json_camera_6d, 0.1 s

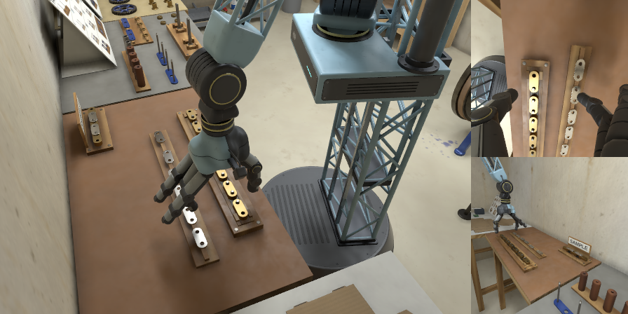R -30 78 791, 1 75 66, -92 26 -29, 115, tips 0 -73 177, 30 124 157, 0 65 178, -30 125 156. Camera 672, -1 -74 -67
{"arm": {"position": [-0.030, 0.078, 0.791], "rotation": [0.389, 0.601, -0.698, -0.921, 0.264, -0.286], "gripper": 0.115, "thumb": [0.000, -0.073, 0.177], "index": [0.030, 0.124, 0.157], "middle": [0.000, 0.065, 0.178], "ring": [-0.030, 0.125, 0.156]}}

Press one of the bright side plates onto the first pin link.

{"arm": {"position": [-0.048, 0.080, 0.789], "rotation": [0.396, 0.607, -0.689, -0.918, 0.264, -0.295], "gripper": 0.099, "thumb": [0.000, -0.066, 0.176], "index": [0.030, 0.125, 0.157], "middle": [0.000, 0.053, 0.178], "ring": [-0.030, 0.126, 0.156]}}
